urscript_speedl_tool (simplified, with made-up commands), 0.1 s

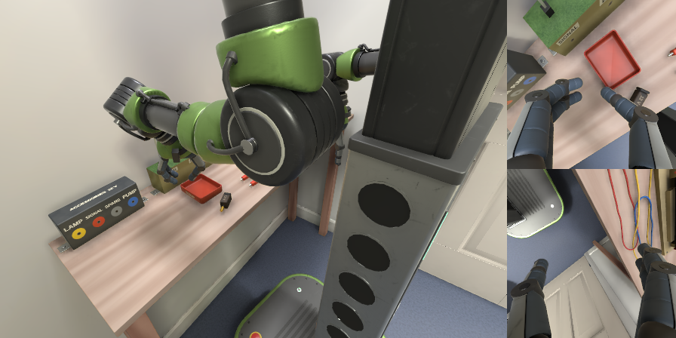R 209 380 702, -7 94 32, -39 -32 86, 126, tips 0 -75 146, 12 74 147, -12 74 147. L -204 365 531, -16 95 28, 98 12 13, 26, tips 0 22 146, 12 -21 147, -12 -21 147. Base. Camera 464, -3 55 83, 100 5 0

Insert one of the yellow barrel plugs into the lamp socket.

right: speedl(in_tool([0.000, 0.000, 0.000, 0.00, 0.00, 0.00]), a=5)
right: rq_move(0)
right: set_thumb([0.000, 0.000, 0.000])
right: set_index([0.000, 0.000, 0.000])
right: set_middle([0.000, 0.000, 0.000])
left: speedl(in_tool([0.139, 0.137, 0.004, -0.09, 0.03, 0.61]), a=5)
left: rq_move(202)
left: set_thumb([0.000, 0.000, 0.000])
left: set_index([0.000, 0.000, 0.000])
left: set_middle([0.000, 0.000, 0.000])
set_base([0.000, 0.000, 0.00])
